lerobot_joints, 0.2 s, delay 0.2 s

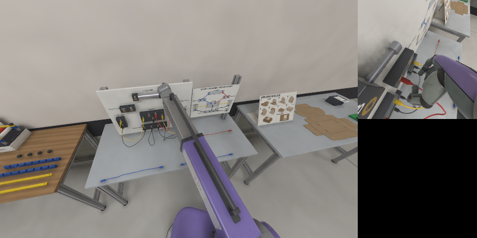R joints -35 99 242 -22 -84 111, 737 408 340, 22 44 -87, 39 -86 -34, 12, tips 18 26 104, 17 70 105, 6 35 85, -9 31 77, -18 32 68. Torso joints 696. Base. Camera 37 190 920, 70 15 -70, 21 -98 0
{"j1.pos": -34.9, "j2.pos": 98.9, "j3.pos": 242.1, "j4.pos": -21.7, "j5.pos": -83.9, "j6.pos": 110.6, "grip.pos": 12, "thumb_x.pos": 17.8, "thumb_y.pos": 26.0, "thumb_z.pos": 103.8, "index_x.pos": 17.3, "index_y.pos": 69.8, "index_z.pos": 105.3, "middle_x.pos": 6.1, "middle_y.pos": 35.4, "middle_z.pos": 84.8, "ring_x.pos": -8.6, "ring_y.pos": 31.0, "ring_z.pos": 77.0, "little_x.pos": -17.7, "little_y.pos": 31.8, "little_z.pos": 68.0, "t1.pos": 696.5, "forward.pos": 0.0, "left.pos": 0.0, "turn_left.pos": 0.0}

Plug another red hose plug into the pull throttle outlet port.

{"j1.pos": -35.2, "j2.pos": 101.0, "j3.pos": 196.2, "j4.pos": -21.7, "j5.pos": -86.2, "j6.pos": 110.0, "grip.pos": 12, "thumb_x.pos": 17.3, "thumb_y.pos": 25.4, "thumb_z.pos": 104.3, "index_x.pos": 17.2, "index_y.pos": 69.4, "index_z.pos": 105.3, "middle_x.pos": 6.1, "middle_y.pos": 36.2, "middle_z.pos": 86.8, "ring_x.pos": -8.5, "ring_y.pos": 31.0, "ring_z.pos": 77.3, "little_x.pos": -17.8, "little_y.pos": 32.9, "little_z.pos": 70.7, "t1.pos": 696.5, "forward.pos": -0.1, "left.pos": 0.0, "turn_left.pos": 0.0}
